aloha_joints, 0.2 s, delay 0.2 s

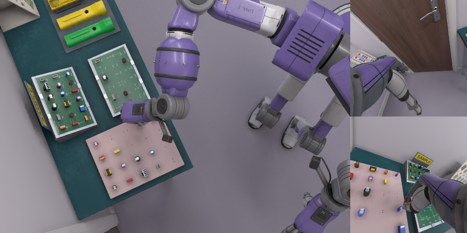R joints -5 106 27 108 57 -77 101, 493 -491 853, 1 -4 -100, 43 -90 4, 4, tips 15 33 125, 16 59 126, 7 44 65, -10 42 58. L joints 123 22 -59 113 60 -115 75, 502 19 1020, 0 0 -100, -100 0 0, 96, tips 15 12 123, 21 -106 124, 4 -106 125, -13 -107 122. Torso joints 300. Base. Camera 639 -280 2048, -18 -9 -98, -53 85 2
[2.143, 0.379, -1.022, 1.974, 1.054, -2.008, 1.302, 1.00, 0.015, 0.012, 0.123, 0.021, -0.106, 0.124, 0.004, -0.106, 0.125, -0.013, -0.107, 0.122, -0.092, 1.844, 0.468, 1.887, 0.993, -1.348, 1.761, 0.04, 0.015, 0.033, 0.125, 0.016, 0.059, 0.126, 0.007, 0.044, 0.065, -0.010, 0.042, 0.058, 0.300, 0.000, 0.000, 0.000]

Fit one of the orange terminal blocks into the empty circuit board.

[2.144, 0.380, -1.022, 1.974, 1.054, -2.008, 1.301, 1.00, 0.015, 0.012, 0.123, 0.021, -0.106, 0.124, 0.004, -0.106, 0.125, -0.013, -0.107, 0.122, 0.134, 1.412, 0.521, 1.777, 0.914, -1.186, 0.904, 0.00, 0.016, 0.042, 0.122, 0.018, 0.049, 0.123, 0.007, 0.044, 0.065, -0.010, 0.041, 0.059, 0.299, 0.000, 0.000, 0.000]
